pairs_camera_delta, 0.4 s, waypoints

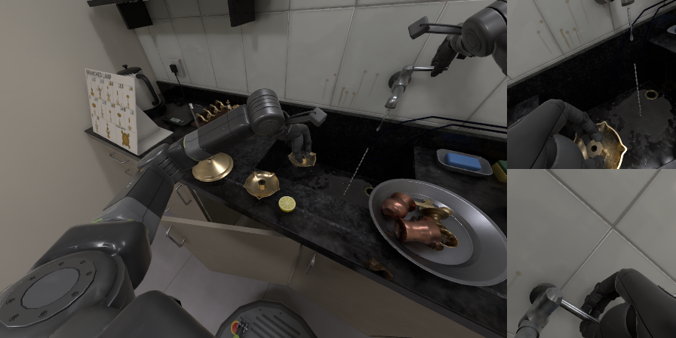R 480 -263 442, 35 28 89, 45 -89 11, 2, tips 15 36 124, 23 55 124, 7 51 124, -10 43 56, -22 42 51. L 150 -39 518, 32 75 58, -50 65 -57, 15, tips 14 -31 124, 25 -60 125, 7 -63 125, -10 -43 56, -22 -42 51. Base. Head 30 38. Camera 445, -8 -69 -72

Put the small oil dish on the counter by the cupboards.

R: position x=+8 y=-11 z=+6 rotation rx=-0.3 ry=-5.3 rz=-5.4 grip=-2 thumb thumb_x=+2 thumb_y=+21 thumb_z=-9 index index_x=-1 index_y=-6 index_z=-2 middle middle_x=-1 middle_y=-6 middle_z=-3 ring ring_x=+0 ring_y=+0 ring_z=+0 little little_x=+0 little_y=+0 little_z=+0 | L: position x=+0 y=+0 z=+0 grip=-15 thumb thumb_x=+4 thumb_y=-25 thumb_z=-10 index index_x=-3 index_y=+13 index_z=-5 middle middle_x=-1 middle_y=+13 middle_z=-6 ring ring_x=+0 ring_y=+0 ring_z=+0 little little_x=+0 little_y=+0 little_z=+0 | base forward=+0 left=+0 turn_left=+0.0
